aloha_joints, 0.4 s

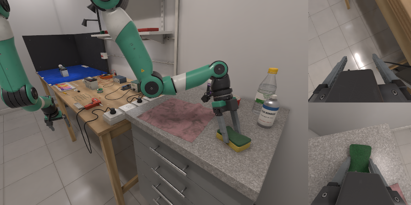R joints 89 15 93 155 95 -121, -93 -599 892, -41 -22 -89, -46 89 0, 53. L joints 26 -13 83 0 -47 0, 237 313 706, 34 17 -92, 44 -90 0, 80. Torso joints 352. Base. Camera -511 -346 1236, 90 5 -43, 4 -100 -4
[0.446, -0.235, 1.445, -0.005, -0.818, 0.008, 1.00, 1.552, 0.268, 1.623, 2.713, 1.652, -2.120, 0.66, 0.352, 0.000, 0.000, 0.000]

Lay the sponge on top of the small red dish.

[0.445, -0.234, 1.444, -0.004, -0.818, 0.008, 1.00, 1.548, 0.182, 1.742, 2.709, 1.687, -2.132, 0.64, 0.352, 0.000, 0.000, 0.000]
